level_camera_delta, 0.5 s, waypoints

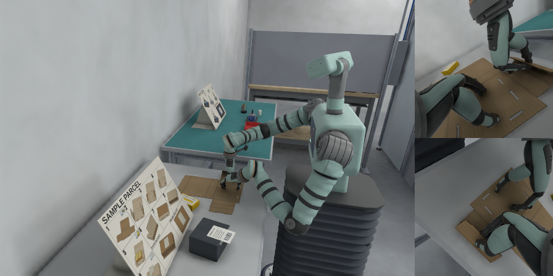R 146 756 1348, 15 76 63, -18 65 -74, 0, tips 13 32 103, 17 40 105, 2 41 103. L 134 771 1231, 3 94 35, 97 6 -23, 50, tips 13 -8 104, 17 -71 105, 3 -71 105. Base. Camera 787, 1 38 92, 100 -2 0

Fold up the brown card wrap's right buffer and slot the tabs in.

R493491476509500497500t506530482i497477485m501493496 L500510500500500500508t495506500i500500500m499497502 B500500500
